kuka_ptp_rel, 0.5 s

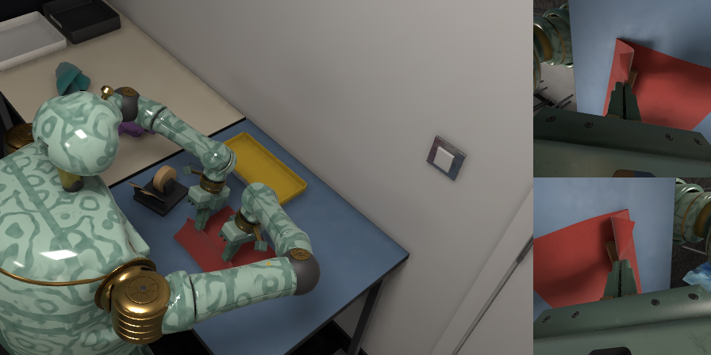R joints 90 21 -104 91 132 -90 3, 402 -55 70, -40 10 -91, -92 0 40, 2. L joints 85 26 -98 93 131 -96 6, 401 72 72, -41 -12 -90, 91 1 -41, 2. Torso joints 288. Base. Camera -96 -734 1282, 46 51 -73, 78 -63 5

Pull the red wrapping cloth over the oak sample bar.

R: PTP_REL {A1 -4.17, A2 -4.38, A3 0.30, A4 -13.74, A5 6.67, A6 -5.35, A7 -6.87}
R: GRIP(0.2)
L: PTP_REL {A1 -3.38, A2 -4.53, A3 0.06, A4 -13.41, A5 5.71, A6 -4.13, A7 -6.82}
L: GRIP(0.1)
